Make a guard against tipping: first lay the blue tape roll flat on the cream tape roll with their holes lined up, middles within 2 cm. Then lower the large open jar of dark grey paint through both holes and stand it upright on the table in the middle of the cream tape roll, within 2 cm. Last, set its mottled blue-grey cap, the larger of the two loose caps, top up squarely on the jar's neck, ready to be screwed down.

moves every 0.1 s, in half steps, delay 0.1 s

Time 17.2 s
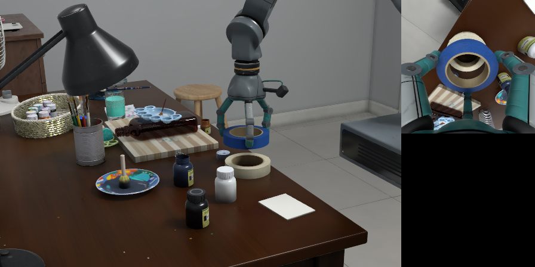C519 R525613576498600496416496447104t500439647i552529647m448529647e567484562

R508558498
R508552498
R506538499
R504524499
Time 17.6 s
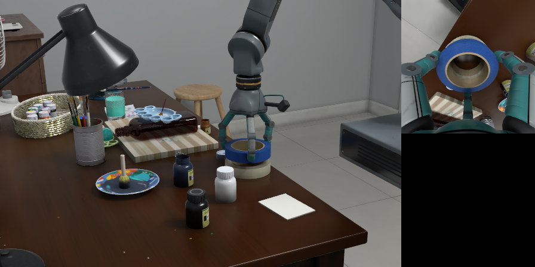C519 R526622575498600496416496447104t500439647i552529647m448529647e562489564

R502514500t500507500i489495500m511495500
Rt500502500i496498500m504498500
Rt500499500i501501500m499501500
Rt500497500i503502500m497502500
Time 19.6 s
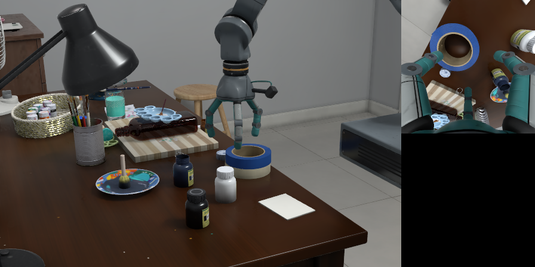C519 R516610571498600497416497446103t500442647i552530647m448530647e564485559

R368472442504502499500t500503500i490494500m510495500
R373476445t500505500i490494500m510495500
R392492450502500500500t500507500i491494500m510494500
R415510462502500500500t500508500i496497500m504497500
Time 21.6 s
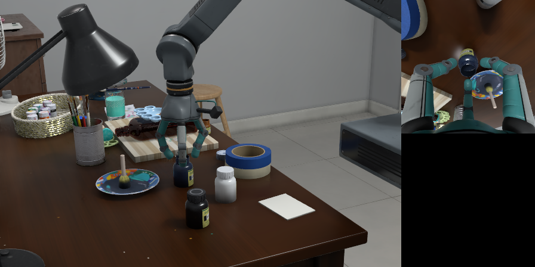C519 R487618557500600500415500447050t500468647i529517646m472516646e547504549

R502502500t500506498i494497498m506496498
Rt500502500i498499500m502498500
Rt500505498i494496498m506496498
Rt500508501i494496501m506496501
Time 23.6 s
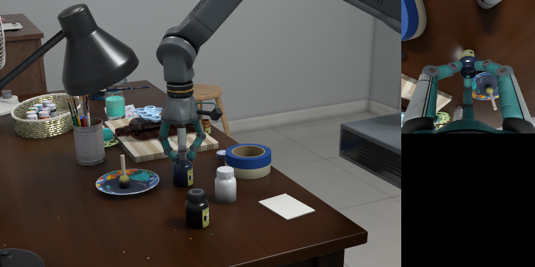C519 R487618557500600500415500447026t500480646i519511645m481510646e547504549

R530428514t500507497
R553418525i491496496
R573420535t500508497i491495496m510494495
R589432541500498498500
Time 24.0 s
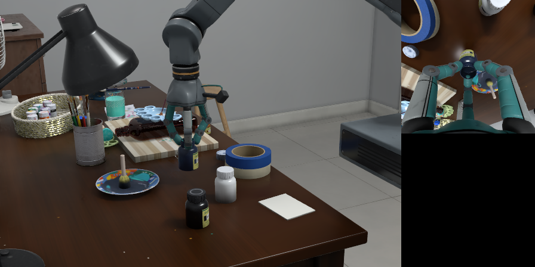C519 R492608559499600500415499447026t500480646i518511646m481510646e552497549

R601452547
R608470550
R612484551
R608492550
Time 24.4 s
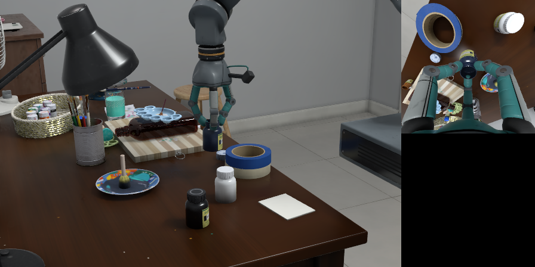C519 R507600567500600500416500446026t500480646i518510645m481510646e563485553

R600496545
R582498537
R561498527
R541498517
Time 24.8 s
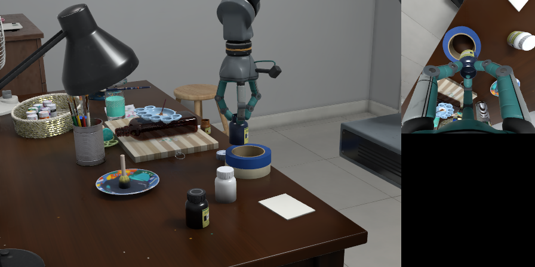C519 R522600574500600500416500446026t500480646i518510645m481510646e571478557

R525498511
R516498507
hold
hold
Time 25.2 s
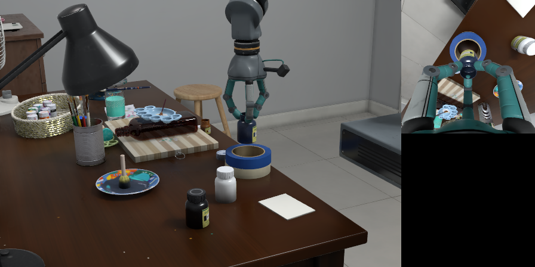C519 R526600576500600500416500446026t500480646i518510645m481510646e574477558

hold
hold
R502514500
R502532500
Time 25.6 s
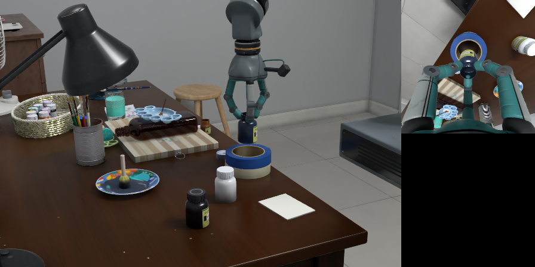C519 R526600576500600500416500446026t500480646i518510645m481510646e574477558

R504554499
R504564499
R504568499
R504566499
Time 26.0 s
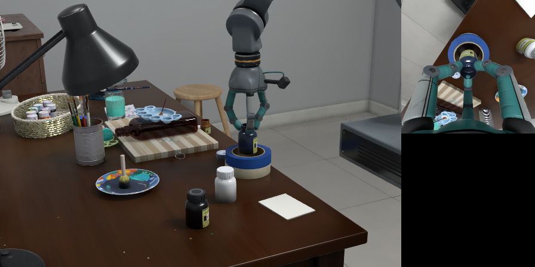C519 R526608576501600500416500446026t500480646i518510645m481510646e570480560

R502556500
R502542500
R502526500
R502516500t500506497i493497497m507494496
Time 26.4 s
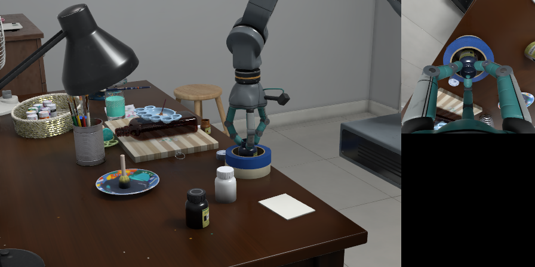C519 R527617576501600500416500446026t500480646i518510645m481510646e564486562

Rt500502499i498499499m503498499
Rt500499500i501501500m499501500
Rt500497500i503501500m497502500
Rt500495500i504502500m496503500
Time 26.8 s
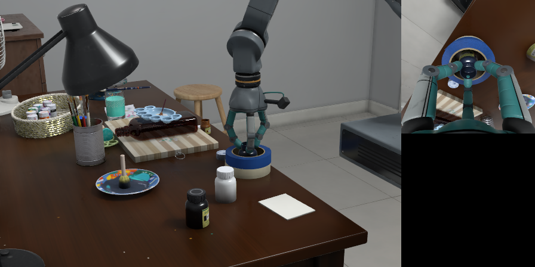C519 R527619575500600500416500446028t500479646i519511646m480511646e563487562

Rt500490500i508504500m492505500
Rt500492501i506503501m495503501
hold
Ri501501501
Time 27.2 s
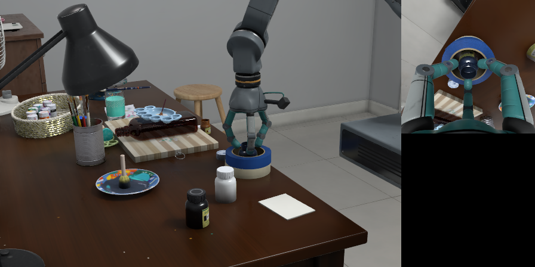C519 R527619575500600500416500446044t500470646i526514646m474515646e563488562

hold
hold
R502480502
R500462502
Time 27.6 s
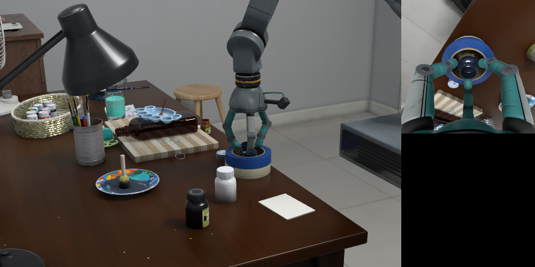C519 R527619575500600500416500446045t500469647i527515647m474515647e563488562

R496440509500504500500
R486432522500510500500t500495500i505503500m495503500
R466454549500524500500t500492500i507504500m492505500
R447486575500536500500m493504500
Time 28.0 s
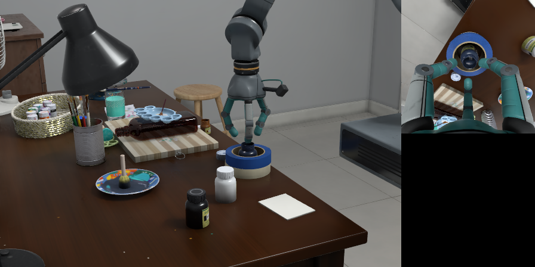C519 R525610577500600500414500449050t500467647i528516647m472516647e567483561

R437524592500544500500
R435550595500544500500
R448564577500536502500
R462568558500526502500
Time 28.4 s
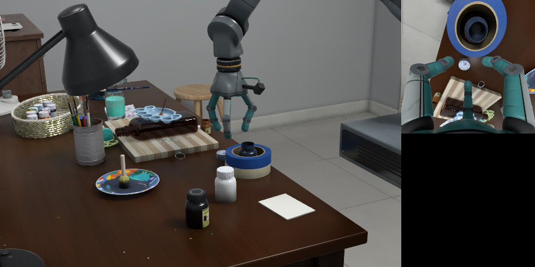C519 R515614591501600500405501470061t500461647i533519647m466519647e563490568

R479558533502516502500
R491544516
R497528507
R500516502
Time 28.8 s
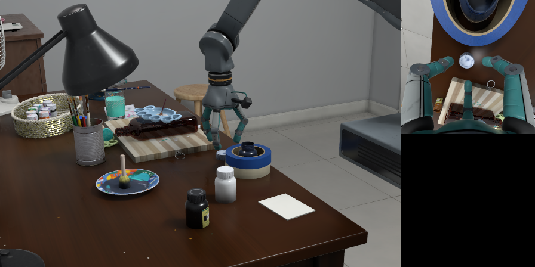C519 R511623597500600500402501479062t500461647i533519647m466519647e557500574

R500508500
hold
hold
R502498500
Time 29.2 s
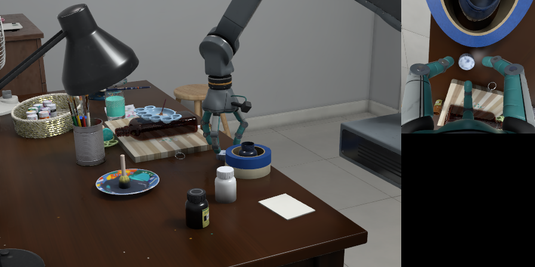C519 R511625597500600500402500479062t500461647i533519647m466519647e556502574

hold
hold
R506512501t500503499i496498499m503498499
R510526500498500500500t500507498i492495498m508495498
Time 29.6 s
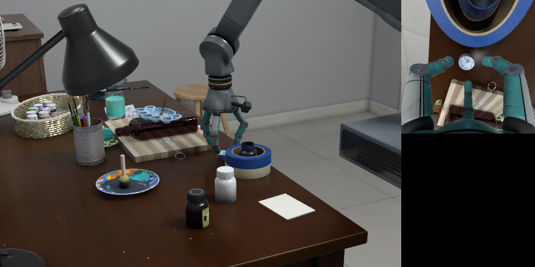C519 R511625597500600500402500479061t500461647i533519647m466519647e556502574

R510534500t500505500i496498500m504498500
R508532500t500501500i499500500m501500500
R504524499t500503500i496498500m504498500
R502516500t500501500i499499500m501499500
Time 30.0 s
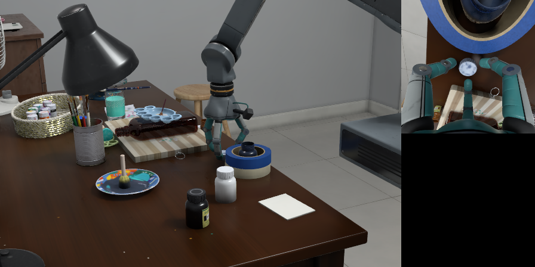C519 R512630597500600500402500479051t500466646i529517646m471517646e555504575

Rt500504500i494497499m506497499
Rt500500501i502501501m499501501
hold
Rt500505501i497498501m503498501
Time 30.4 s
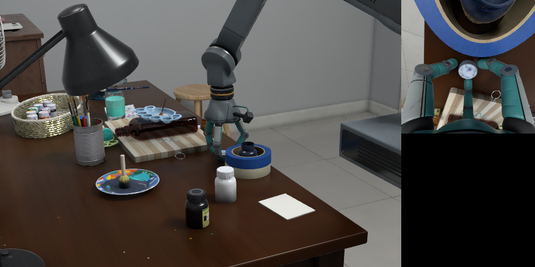C519 R512632597500600500402500479047t500468647i527516647m473516646e554506576

Rt500512500i490494500m510494500
Rt500513500i489494500
Rt500503499i497498499m503498499
Rt500504498i494496497m506496497
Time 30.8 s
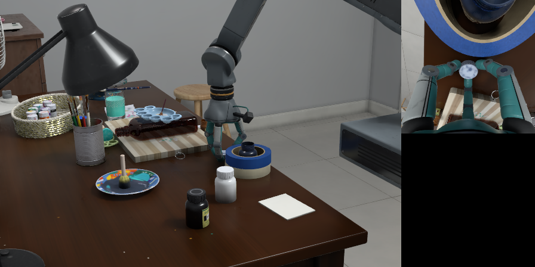C519 R512632597500600500402500479033t500476648i521513648m478513648e554506576

Rt500507495i490494494m510494494
Rt500509496i489494495m511494495
hold
hold
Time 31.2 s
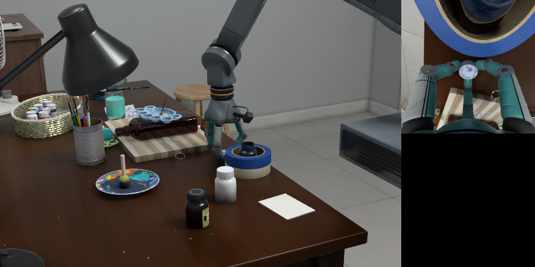C519 R512632597500600500402500479032t500476646i521512646m479512646e554506576

R502480500
R502462500
R503434497
R508414490
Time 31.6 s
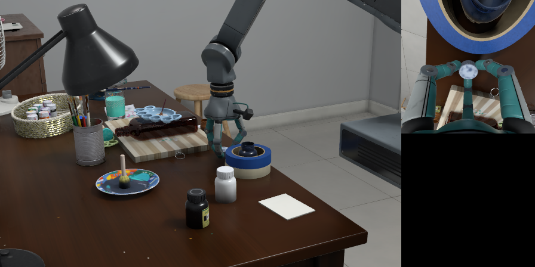C519 R512629597500600500402500479032t500477646i521512646m479511646e555504575

R522406470500488500500
R538410448500476500500
R551420427500464500500
R559430415500460500500i490493495m510496496
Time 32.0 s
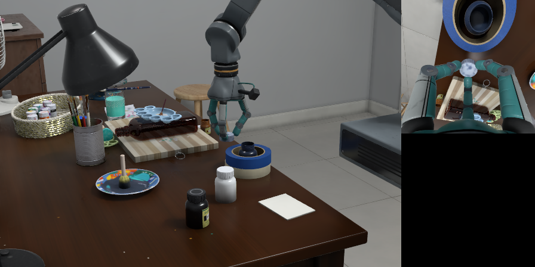C519 R515615592500600500404500471031t500477646i521512646m479512646e561494571

R556442420500462500500
R548454432500468500500
R536466451500476500500
R525476466500484498500
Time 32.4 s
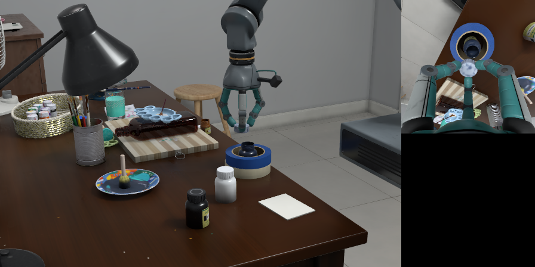C519 R524606580499600500412499453031t500477646i521512646m480512646e569482562

R516484480500490498500
R510492488498494498500
R505494495498496500500
R503496497
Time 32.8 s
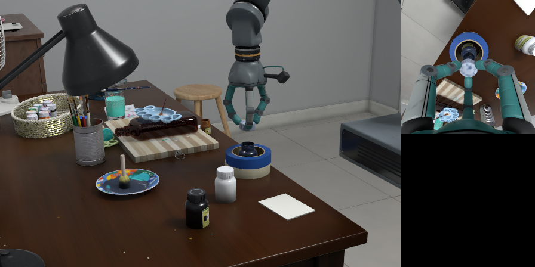C519 R526604576500600500415500447031t500477646i521512646m480512646e572479559

hold
hold
hold
R500506500499500494500
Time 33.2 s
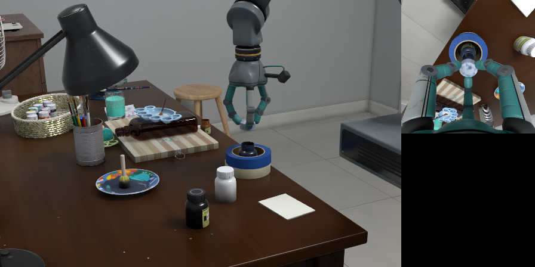C519 R526603576500600500415499447031t500477646i521512646m480512646e572478559

R498516500495500487500
R494530501493500479500
R490538502490500474500
R493538504491500477500
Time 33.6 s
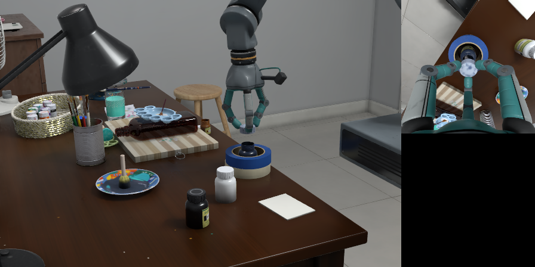C519 R526606576507600497415504447031t500477646i521512646m480512646e569481560

R494534501492500481500
R498526502495496489500
R500518500497490495500
R502512500496482499500
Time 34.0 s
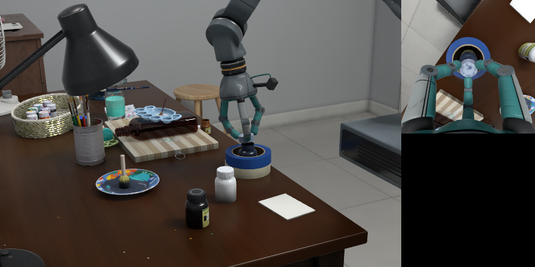C519 R525612576517598493417511446031t500477646i521512646m480512646e562489563

R502506500497476503500
R504504499495472505500
R506502499497470507500
R508502498498470511500
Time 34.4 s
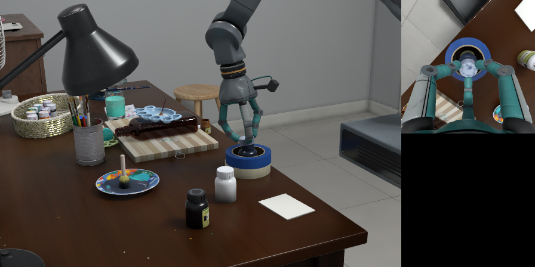C519 R525613576517598493424509435031t500477646i521512646m480512646e561490563

R510502498502472516500
R510502498505472521500
R512502497505474523500
R510502498507478521500
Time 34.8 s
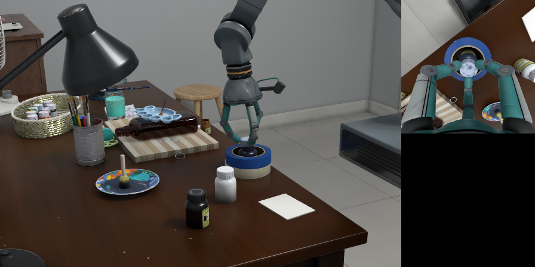C519 R526614575509600496435503424031t500477646i521512646m480512646e563488562

R506502499506484517500
R502506500505490511500
R500508500
R502508502
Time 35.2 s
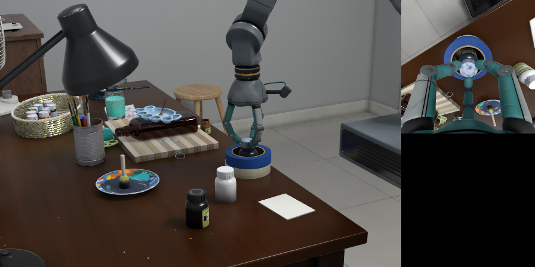C519 R526615575500600500442500418031t500477646i521512646m480512646e565485561

R502506502
hold
hold
Rt500505498i491495496m507496497
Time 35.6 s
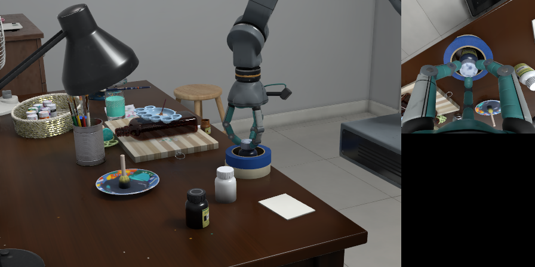C519 R526616575500600500443500418031t500477646i521512646m480512646e565485561

Rt500502499i497498499m502499499
Rt500499500i501500500m499500500
Rt500496500i503501500m497501500
Rt500494500i504502500m496502500
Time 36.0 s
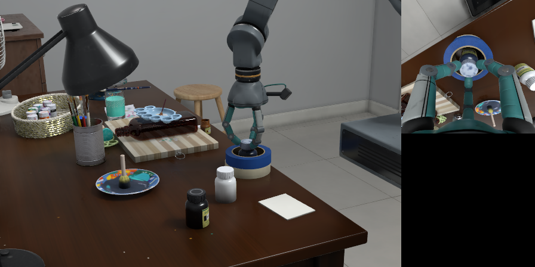C519 R526616575500600500443500418034t500476646i523513646m479513646e565485562

Rt500491500i506504500m493504500
Rt500494501m494503501
Rt500496501i503502500
R502496500t500493500i506503500m494503500
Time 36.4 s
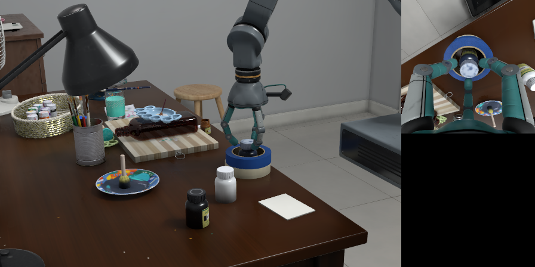C519 R526616576500600500442500418048t500468646i528516646m473516646e564486562

R502482500t500482500i515508500m485509500
R504462499t500481500i517510500m483510500
R510432498
R517412494
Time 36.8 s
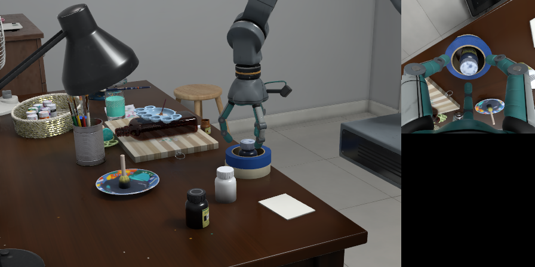C519 R526613575500600500442500418081t500451647i542524647m459524647e566484561

R526410490t500498500
R534420488i501500500
R532440489
R527458492
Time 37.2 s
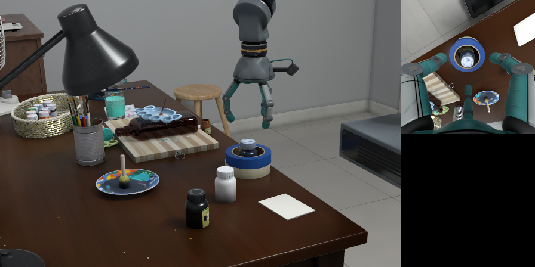C519 R530599574499600500442500418089t500447647i546526646m455527647e575475558

R519472494
R512482497
R508490498
hold
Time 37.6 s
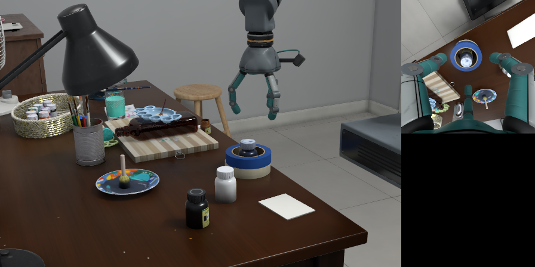C519 R533595573500600500442500418089t500447647i546526646m455527647e580472556

hold
hold
hold
hold
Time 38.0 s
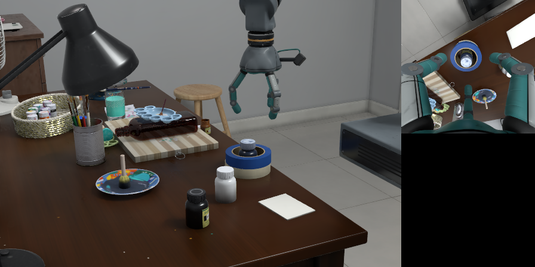C519 R533595573500600500442500418089t500447647i546526646m455527647e581471556

hold
hold
hold
hold
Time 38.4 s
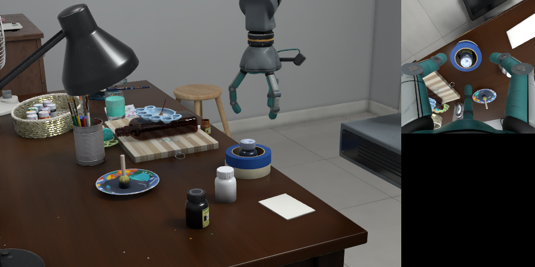C519 R533595573500600500442500418089t500447647i546526646m455527647e581471556

hold
hold
hold
hold
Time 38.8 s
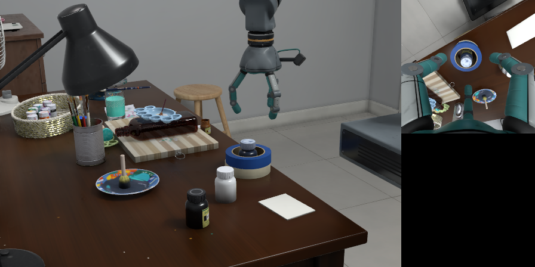C519 R533595573500600500442500418089t500447647i546526646m455527647e581471556

hold
hold
hold
hold
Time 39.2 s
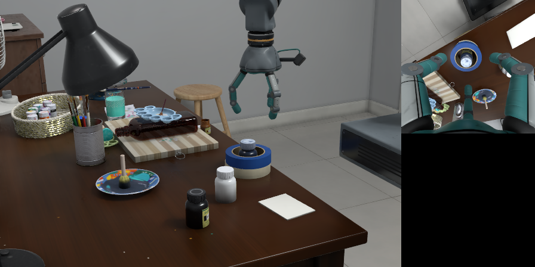C519 R533595573500600500442500418089t500447647i546526646m455527647e581471556

done
